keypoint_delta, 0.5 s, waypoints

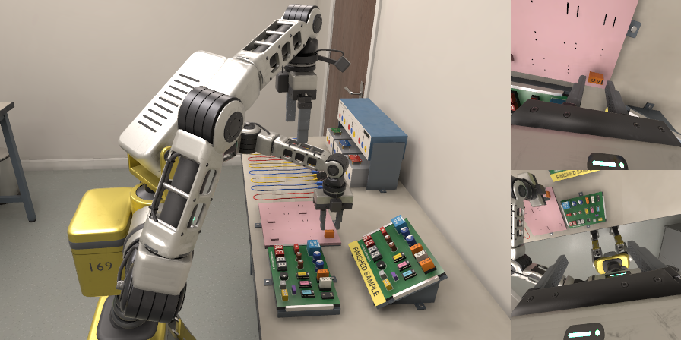R 89 317 822, 0 100 0, 12 0 -99, 110. L 241 747 1077, 1 100 0, 100 0 8, 37. Base. Camera 793, 0 46 89, 100 -1 0

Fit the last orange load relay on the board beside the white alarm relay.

L499524500
